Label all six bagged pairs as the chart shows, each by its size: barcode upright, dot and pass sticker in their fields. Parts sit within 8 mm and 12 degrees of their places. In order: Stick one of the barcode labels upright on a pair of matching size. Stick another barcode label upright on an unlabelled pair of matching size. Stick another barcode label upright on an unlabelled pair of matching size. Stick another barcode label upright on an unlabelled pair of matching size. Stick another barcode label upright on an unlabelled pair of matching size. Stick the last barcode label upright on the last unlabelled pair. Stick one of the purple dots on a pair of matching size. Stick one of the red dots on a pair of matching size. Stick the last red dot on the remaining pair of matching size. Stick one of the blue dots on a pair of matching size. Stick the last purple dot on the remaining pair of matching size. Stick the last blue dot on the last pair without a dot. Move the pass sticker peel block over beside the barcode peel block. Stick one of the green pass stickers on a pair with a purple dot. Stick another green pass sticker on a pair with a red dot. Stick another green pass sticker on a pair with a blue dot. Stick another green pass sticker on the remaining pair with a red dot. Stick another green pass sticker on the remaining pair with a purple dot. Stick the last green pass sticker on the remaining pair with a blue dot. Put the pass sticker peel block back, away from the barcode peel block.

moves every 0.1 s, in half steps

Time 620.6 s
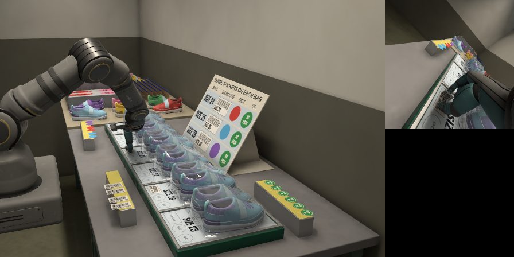C517 R443617577497600509469490595011t513523604i513557605m505537562e437527488

Ri505514501
Ri504514501
Ri503511500
hold
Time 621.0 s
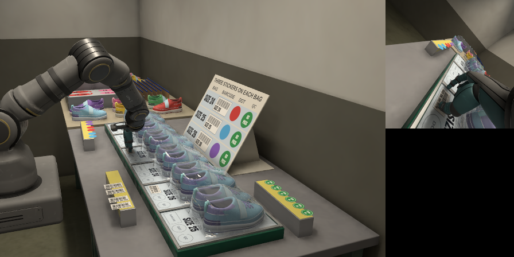C517 R443617577497600509469490595019t513523604i518572606m505537562e437527488

hold
Ri500501500
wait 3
R501496506507500503500
R500488514511500504500
R497490521511500504500
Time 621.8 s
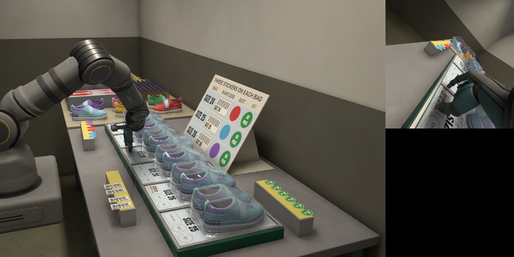C517 R443616578496599512469487594020t513522604i518573606m505537562e438528487

R495498521
R496508515
R499512506
hold
